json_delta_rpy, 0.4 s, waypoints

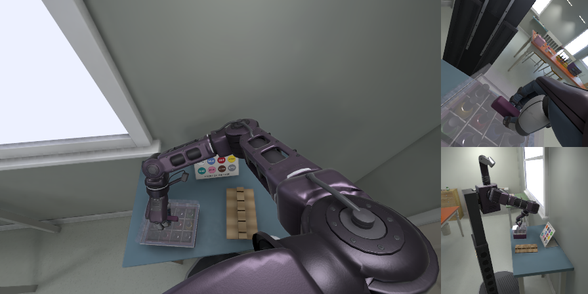R 330 54 125, -2 1 -100, -86 50 2, 10, tips 13 28 104, 20 50 105, 5 50 105, -9 35 48, -18 35 43. Base. Camera 118 -35 719, 54 -27 -80, -46 -89 0

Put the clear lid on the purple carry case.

{"arm": {"position": {"x": 0.7, "y": 0.3, "z": -5.9}, "rotation": {"roll": 0.1, "pitch": 0.0, "yaw": 0.5}, "grip": 0.00, "thumb": {"thumb_x": 1.1, "thumb_y": 12.5, "thumb_z": -4.2}, "index": {"index_x": -1.0, "index_y": -6.5, "index_z": -2.2}, "middle": {"middle_x": -0.9, "middle_y": -6.4, "middle_z": -3.0}, "ring": {"ring_x": -0.2, "ring_y": 0.2, "ring_z": -0.2}, "little": {"little_x": 0.3, "little_y": 0.0, "little_z": -0.1}}, "base": {"forward": 0.1, "left": 0.1, "turn_left": 0.0}}
